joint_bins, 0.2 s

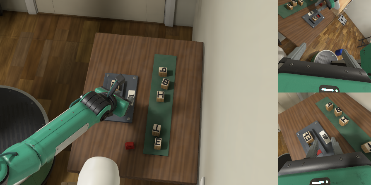R joints 104 76 -122 114 -86 26 -11, 582 -330 68, 51 49 -70, 69 -72 0, 40. L joints 59 32 -39 107 -75 88 -7, 523 55 241, -18 -75 -63, -92 -9 38, 110. Torso joints 579. Base. Camera 425 -1118 1340, 14 52 -84, 97 -25 1

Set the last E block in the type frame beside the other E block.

130 132 127 131 79 131 191 92 128 128 128 128 128 128 128 255 128 128 128 128
